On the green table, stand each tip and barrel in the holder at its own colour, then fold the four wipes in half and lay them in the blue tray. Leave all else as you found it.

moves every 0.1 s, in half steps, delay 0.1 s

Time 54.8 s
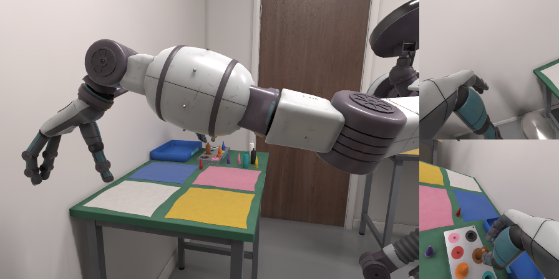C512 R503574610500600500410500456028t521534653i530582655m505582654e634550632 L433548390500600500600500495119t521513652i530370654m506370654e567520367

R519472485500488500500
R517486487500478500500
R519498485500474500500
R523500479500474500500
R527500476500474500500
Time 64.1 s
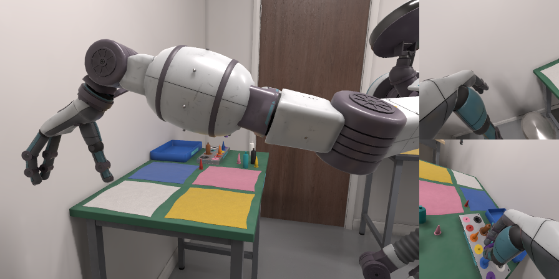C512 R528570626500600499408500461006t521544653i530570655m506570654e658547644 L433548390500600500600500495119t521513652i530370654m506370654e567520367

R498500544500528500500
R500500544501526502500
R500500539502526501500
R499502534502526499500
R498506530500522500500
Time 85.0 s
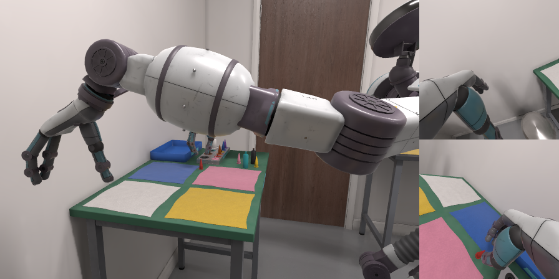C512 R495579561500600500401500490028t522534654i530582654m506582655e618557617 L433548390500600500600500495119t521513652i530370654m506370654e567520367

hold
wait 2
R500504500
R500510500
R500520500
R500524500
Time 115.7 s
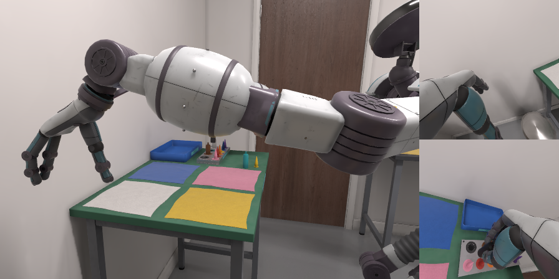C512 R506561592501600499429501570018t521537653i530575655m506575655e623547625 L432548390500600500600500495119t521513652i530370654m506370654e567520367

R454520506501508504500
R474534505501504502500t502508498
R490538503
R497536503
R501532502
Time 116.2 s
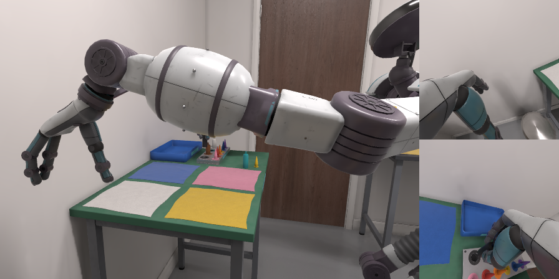C512 R498568593501600500433501574018t522537653i530576655m506575655e616549619 L432548390500600500600500495119t521513652i530370654m506370654e567520367

R500534500
R500534500
R500532500e509510504
R500526500
R500518500
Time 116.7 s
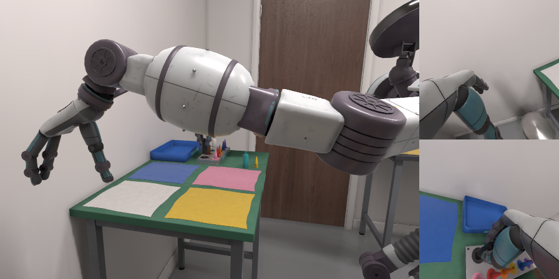C512 R498577593500600500433500574018t522537653i530576655m506575655e618553619 L432548390500600500600500495119t521513652i530370654m506370654e567520367

R500510500
hold
hold
R501502498
R501506498
R500510500
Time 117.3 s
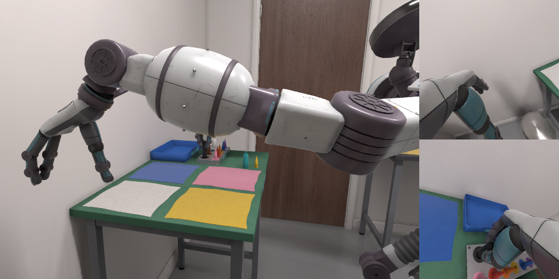C512 R498579593500600500433500574018t522537653i530576655m506575655e618554619 L433548390500600500600500495119t521513652i530370654m506370654e567520367

R500510500
R499512498
R500512500
R500512500
R500512500
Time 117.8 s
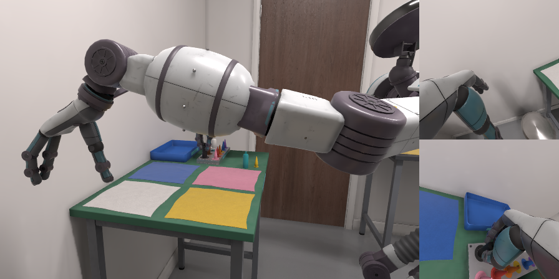C512 R498582593500600500433500574018t522537653i530576655m506575655e619555619 L432548390500600500600500495119t521513652i530370654m506370654e567520367

R500512500
R500512500
R500510500
R500508500
R500504500
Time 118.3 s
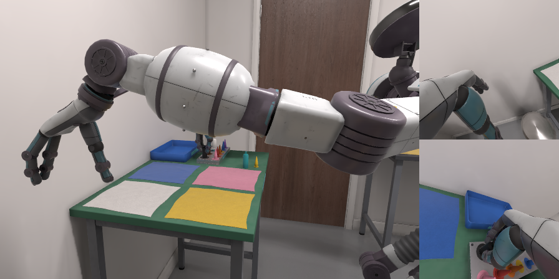C512 R498585592500600500432500574018t522537653i530576655m506575655e619557619 L432548390500600500600500495119t521513652i530370654m506370654e567520367

hold
hold
Rt501504499i500497499m500499499
Rt500499500i500499500m500499500
Ri500501500m500501500
hold
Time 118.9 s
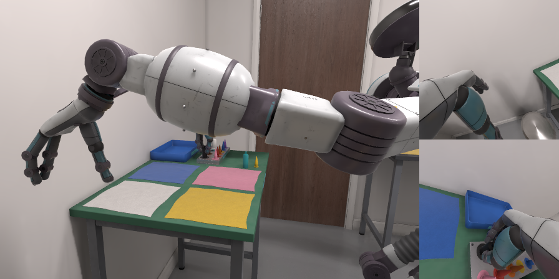C512 R498585592500600500433500574020t522536653i530576655m506575655e619557619 L433548390500600500600500495119t521513652i530370654m506370654e567520367

Rt500499500i500501500m500502500
Ri500501500m500502500
Rt500497500i500503500m500504500
Ri500503500m500503500
Rt500499500
Ri500502500m500502500
Rt500501500
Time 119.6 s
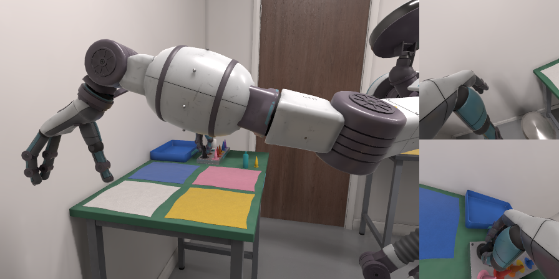C512 R498586592500600500433500574027t522534653i531581655m506581655e620557619 L433548390500600500600500495119t521513652i530370654m506370654e567520367

Ri499501500
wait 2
R500494500
R500484500
R500472500
R502462499
R502458499e495476505
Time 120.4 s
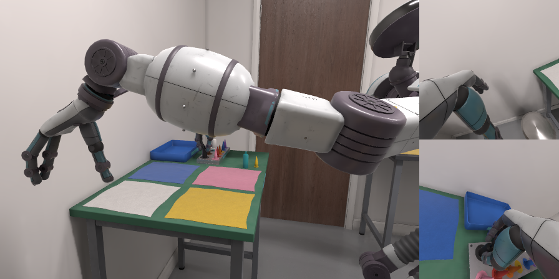C512 R498582593500600500433500574027t522534653i530582655m506582655e619556619 L432548390500600500600500495119t521513652i530370654m506370654e567520367

R502456499500498500500
R514454496
R528460490
R547474483500502500500
R564488476500504500500
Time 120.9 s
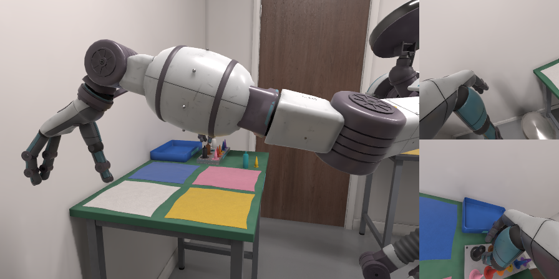C512 R500572592500600500432500573027t522534653i530582655m506582655e619551621 L432548390500600500600500495119t521513652i530370654m506370654e567520367

R574498474e534508524
R574502474499502498500e534506524
R574500476499504496500e531506521
R576502473499504496500e529510517
R574502474e531500521
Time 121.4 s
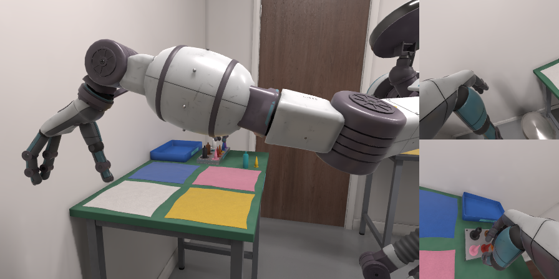C512 R517569585498600500434499575027t522534653i530582655m506582655e628553627 L433548390500600500600500495119t521513652i530370654m506370654e567520367

R574502474499502498500e531476529
R576500473499504498500e530456533
R576500473e530446533
R576500473499504496500e529446531
R574500474499504496500e526444528
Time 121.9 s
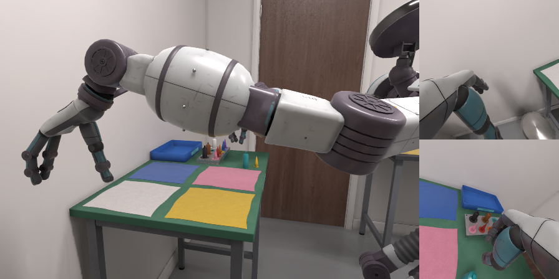C512 R538569578498600500436499577027t522534653i530582655m506582655e637546635 L432548390500600500600500495119t521513652i530370654m506370654e567520367

R572502474e525446524
R568506475499504496500e523450523
R555518481e516460514
R536532486e513470511
R517538493e511478509
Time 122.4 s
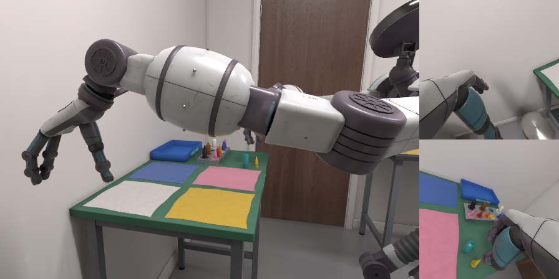C512 R558571571499600501439499579027t522534653i530582655m506582655e643533641 L433548390500600500600500495119t521513652i530370654m506370654e567520367

R506534498e505494503
R502528499e505506503
R500520500e502506501
R500512500
hold
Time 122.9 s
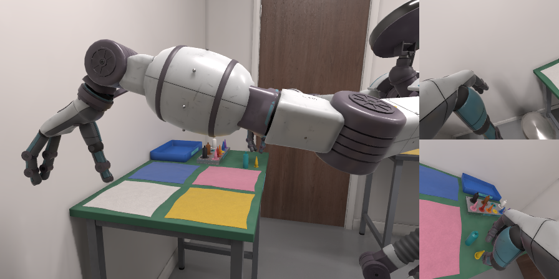C512 R560579570500600500439500579027t522534653i530582655m506582655e645532642 L432548390500600500600500495119t521513652i530370654m506370654e567520367

hold
hold
R500504500
R500510500
R498520501
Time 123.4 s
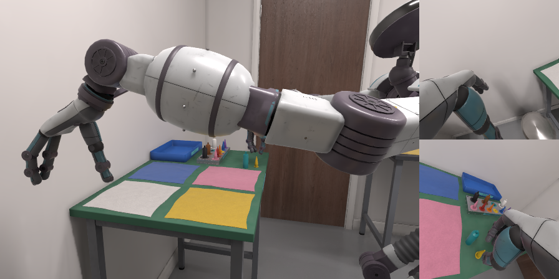C512 R560580570500600500439500579027t522534653i530582655m506582655e645532642 L433548390500600500600500495119t521513652i530370654m506370654e567520367

R498526499
R498526499
R500524500
R500524500
R500524500
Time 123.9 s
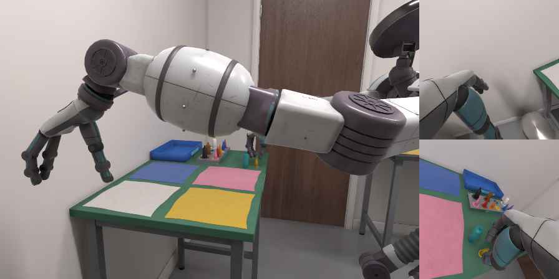C512 R560587570500600500439500579027t522534653i530582655m506582655e645535641 L432548390500600500600500495119t521513652i530370654m506370654e567520367

R500524500e502504499
R500524500
R500522500
R500524500
R500520500
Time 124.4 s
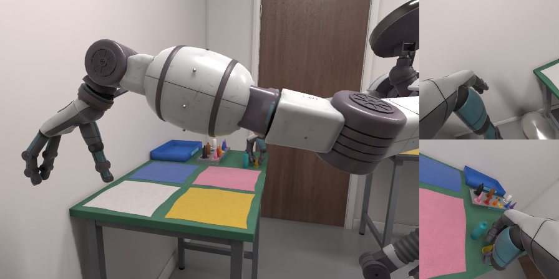C512 R560593570500600500439500579027t522534653i530582655m506582655e645538641 L433548390500600500600500495119t521513652i530370654m506370654e567520367

R500514500
hold
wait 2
R500500500t500503500i500495500m500496500
Rt500504500i500494500m500495500
Ri500493500m500495500
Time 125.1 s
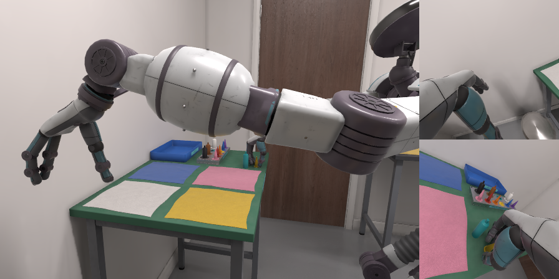C512 R560596570500600500439500579026t522535653i530581655m506581655e646539641 L433548390500600500600500495119t521513652i530370654m506370654e567520367

Rt499504501i500493500m500495500
Ri500493500m500495500
Rt500504500i500493500m500495500
Rt500506500i500493500m500495500
Rt500507499i500494499m500495499
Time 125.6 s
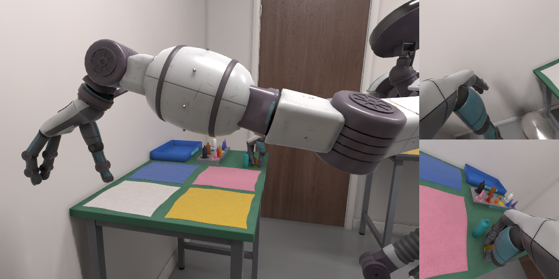C512 R560596570500600500439500579011t521540654i530570655m506573655e646539641 L433548390500600500600500495119t521513652i530370654m506370654e567520367

Rt500502499i500497499m500499499
Rt500505498i500496498m500499499
Rt501508497i500495498m500498499
hold
Rm500497499
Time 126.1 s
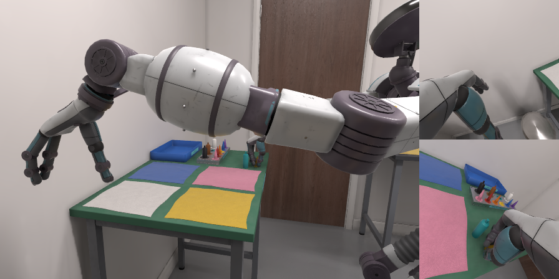C512 R560596570500600500439500579006t521542653i530566655m506571654e646539641 L433548390500600500600500495119t521513652i530370654m506370654e567520367

Rt500504499i500497499
hold
hold
R500492500t500505499
R500484500
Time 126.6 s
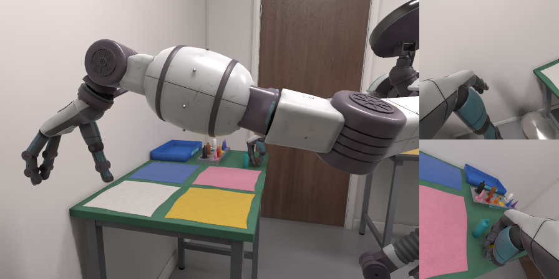C512 R560596570500600500439500579005t522543653i530565655m506571655e646539641 L433548390500600500600500495119t521513652i530370654m506370654e567520367

R500472500
R500462500
R500456500e497474505
R500454500
R500454500500502500500t500506498
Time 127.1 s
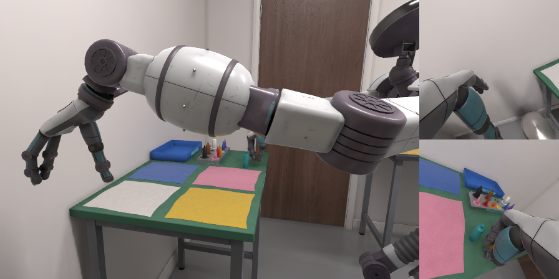C512 R560588570500600500439500579005t521543653i530565655m506571655e645536641 L433548390500600500600500495119t521513652i530370654m506370654e567520367

R500454500
R500454500500500500500
R499454502i499497499
R489460513500496500500m500496498
R477464529500492500500e515476508
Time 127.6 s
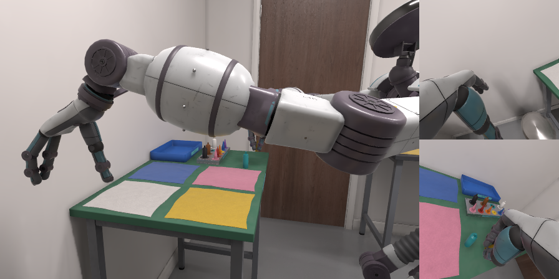C512 R560575570500600500439500579005t522543653i530565655m506571655e644531642 L432548390500600500600500495119t521513652i530370654m506370654e567520367

R467480544500488500500i500496499e526480513
R458492557500482500500t500507499e535490515
R451500563498480501500e537496515
R450500566499482502500e535496513
R451502563499482502500e533496514
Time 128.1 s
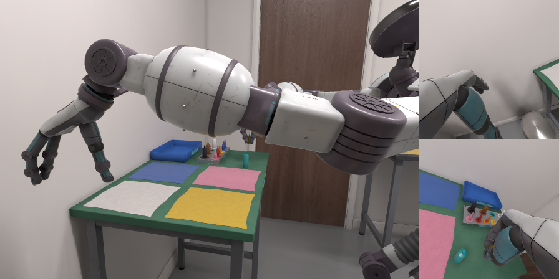C512 R552570581500600500431500572004t521543653i530565655m505571654e651527645 L433548390500600500600500495119t521513652i530370654m506370654e567520367

R451500563501480502500
R451500563501480502500
R449500564499482504500
R450502566499482504500
R450502566501480502500e509496504
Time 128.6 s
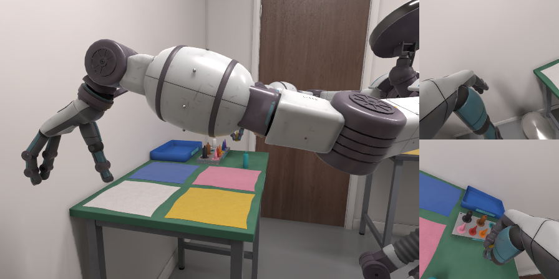C512 R537570599500600500418500557004t521543654i530565655m505571654e656526647 L432548390500600500600500495119t521513652i530370654m506370654e567520367

R451500563501480502500
R450500561499482502500
R457506553499482502500
R465512545501484502500
R477524531
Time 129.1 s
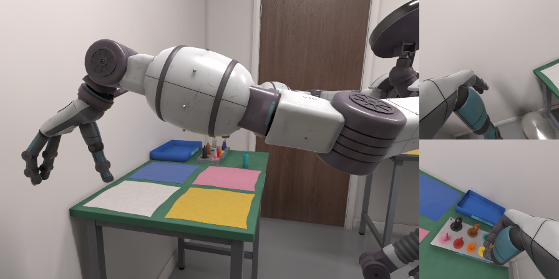C512 R524570616501600499409501542004t521543654i530565655m505571654e656526647 L433548390500600500600500495119t521513652i530370654m506370654e567520367

R488536516
R493538506e504508501
R499536502
R500534500
R500536500
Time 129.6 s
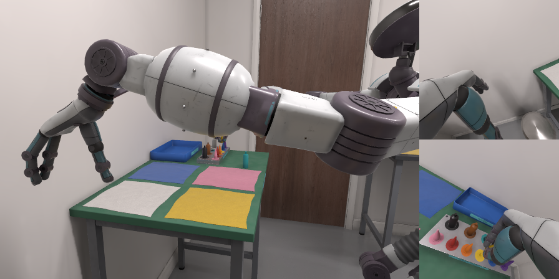C512 R520578620500600500408500539004t521543654i530565655m505571654e655529646 L432548390500600500600500495119t521513652i530370654m506370654e567520367

R500528500501500502500
R500520500
R500510500
hold
R500500500
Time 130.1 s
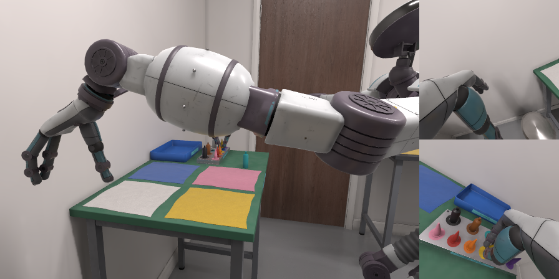C512 R520585620500600500408500539004t521543654i530565655m505571654e655531646 L432548390500600500600500495119t521513652i530370654m506370654e567520367

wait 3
R499502498
R499506498
R499508498
R498510499499500498500
R498512499
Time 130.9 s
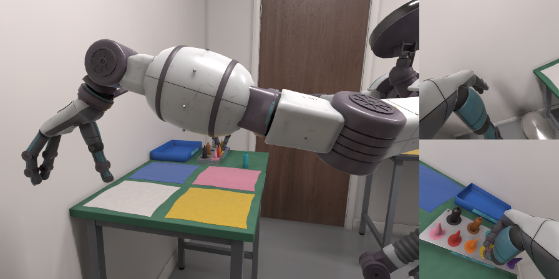C512 R520586620499600500408499539004t521543654i530565655m505571654e655532646 L433548390500600500600500495119t521513652i530370654m506370654e567520367

R500512500
R500512500
R500512500
R500512500
R500508500
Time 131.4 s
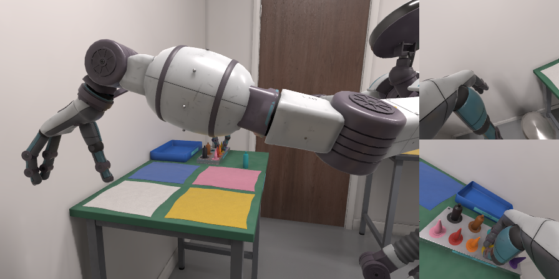C512 R520589620500600500408500539004t521543654i530565655m505571654e655533646 L433548390500600500600500495119t521513652i530370654m506370654e567520367

R499504498
hold
R502500499
hold
R500500500
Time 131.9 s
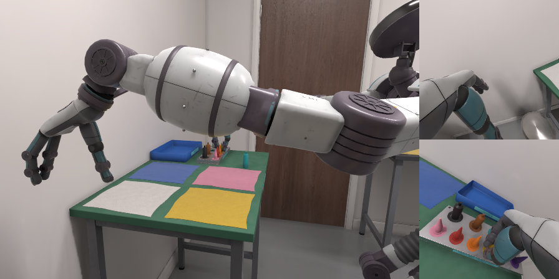C512 R520590620500600500408500539004t521543654i530565655m505571654e655534646 L432548390500600500600500495119t521513652i530370654m506370654e567520367

hold
Rt500506498i500498499m501497499
Rt500502500i500499500m500499500
Rt500499500i500501500m500501500
hold
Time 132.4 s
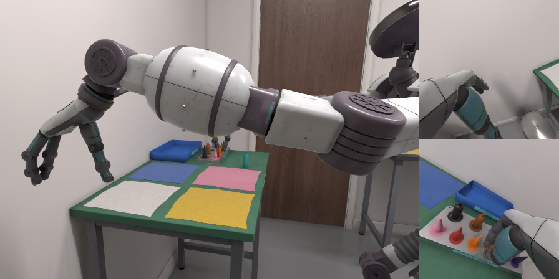C512 R520590620500600500408500539004t521543654i530565655m506571654e655534646 L432548390500600500600500495119t521513652i530370654m506370654e567520367

Rt500499500i500501500m500501500
Rt500499500i500502500m500501500
Rt500497500i500504500m500503500
Rt500494500i500510500m500507500
Rt500492499i500515500m500509499
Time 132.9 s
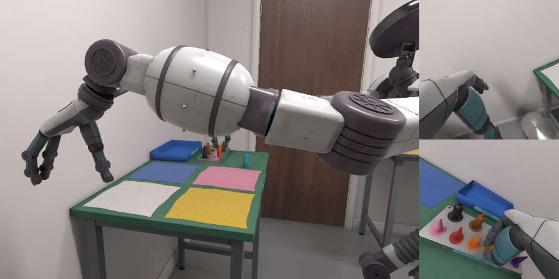C512 R520590620500600500408500539009t521541654i530567655m505573655e655534646 L432548390500600500600500495119t521513652i530370654m506370654e567520367

Rt500495500i500511500m500506500
Rt500499500m501502500
hold
hold
hold
R500492500t500498500i500502500m500502500
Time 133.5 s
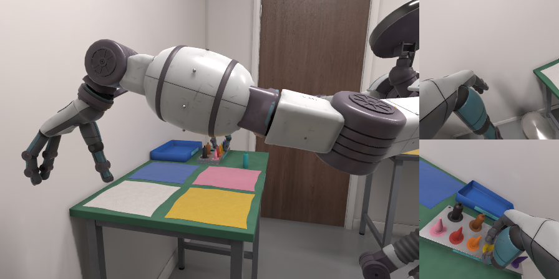C512 R520590620500600500408500539025t521535654i530581655m506581654e655534646 L432548390500600500600500495119t521513652i530370654m506370654e567520367

R500484500t500494500i500506500m500506500
R500470500e501482502
R500462500
R500456500500498500500
R500456500
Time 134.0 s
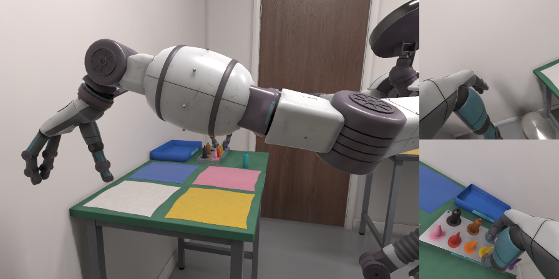C512 R520583620500600500408500538036t521530654i530587655m506587654e655531646 L433548390500600500600500495119t521513652i530370654m506370654e567520367

R500454500
R503454495
R511458480500496500500
R519466464500492500500
R529480448500488500500
